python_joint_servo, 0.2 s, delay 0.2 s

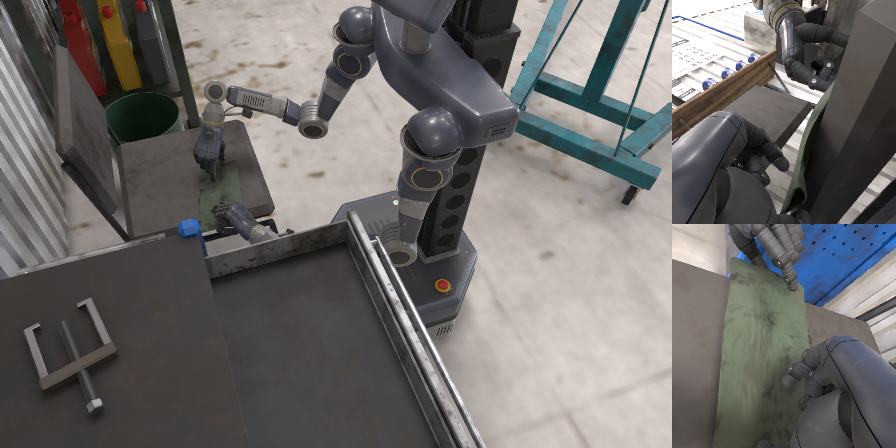R joints 42 30 -24 81 48 -96 -68, 490 -285 496, 1 0 -100, 53 85 0, 35, tips 15 12 124, 15 81 126, 6 43 74, -10 40 66, -22 39 59. L joints -26 10 4 65 119 -36 -153, 529 -103 488, 74 -49 -45, -1 67 -74, 25, tips 15 -18 124, 15 -72 125, 6 -44 74, -10 -40 66, -22 -39 59. Torso joints 239. Camera 544 932 1664, -21 -60 -77, -94 33 0
right.servo_j([0.739, 0.525, -0.410, 1.410, 0.837, -1.676, -1.189])
right.gripper.move(0.035)
right.move_thumb(0.015, 0.012, 0.124)
right.move_index(0.015, 0.081, 0.126)
right.move_middle(0.006, 0.043, 0.074)
right.move_ring(-0.010, 0.040, 0.066)
right.move_little(-0.022, 0.039, 0.059)
left.servo_j([-0.449, 0.178, 0.069, 1.141, 2.082, -0.636, -2.662])
left.gripper.move(0.025)
left.move_thumb(0.015, -0.018, 0.124)
left.move_index(0.015, -0.072, 0.125)
left.move_middle(0.006, -0.044, 0.074)
left.move_ring(-0.010, -0.040, 0.066)
left.move_little(-0.022, -0.039, 0.059)
torso.move(0.239)

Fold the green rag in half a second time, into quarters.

right.servo_j([0.741, 0.521, -0.410, 1.402, 0.837, -1.673, -1.196])
right.gripper.move(0.034)
right.move_thumb(0.015, 0.013, 0.124)
right.move_index(0.015, 0.081, 0.125)
right.move_middle(0.006, 0.043, 0.075)
left.servo_j([-0.440, 0.175, 0.065, 1.166, 2.054, -0.630, -2.628])
left.gripper.move(0.017)
left.move_thumb(0.015, -0.023, 0.124)
left.move_index(0.015, -0.066, 0.125)
left.move_middle(0.006, -0.043, 0.074)
left.move_little(-0.021, -0.039, 0.059)
